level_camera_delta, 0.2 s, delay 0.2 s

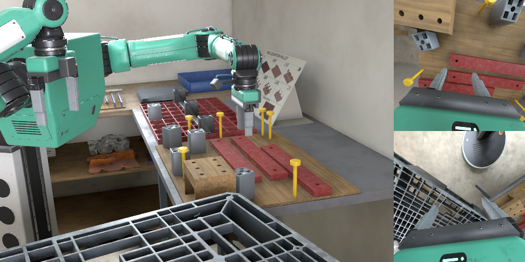R -299 240 951, 0 100 0, 29 0 96, 110. L 123 406 1323, -1 100 1, -22 -1 97, 62. Base. Camera 576, -1 29 96, 100 4 0

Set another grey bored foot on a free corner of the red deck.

R500500500 L490512409500466499500 B500500500
